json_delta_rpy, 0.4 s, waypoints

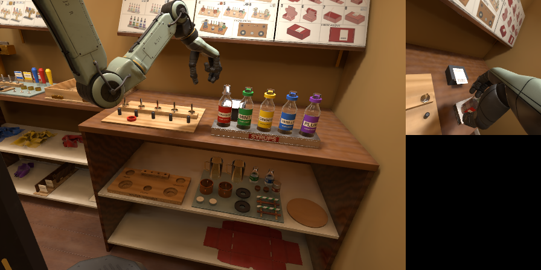R 602 9 227, 3 -1 -100, 95 -30 4, 51, tips 19 21 149, 31 92 150, 8 92 150, -13 49 79. Base. Camera -76 -617 439, 66 60 -45, 69 -72 4

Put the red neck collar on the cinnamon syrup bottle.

{"arm": {"position": {"x": -72.9, "y": 112.4, "z": -57.8}, "rotation": {"roll": 0.3, "pitch": 0.1, "yaw": -3.1}, "thumb": {"thumb_x": 0.1, "thumb_y": -0.3, "thumb_z": 0.0}, "ring": {"ring_x": 0.0, "ring_y": 0.0, "ring_z": -0.3}}, "base": {"forward": 0.2, "left": 0.0, "turn_left": 0.0}}
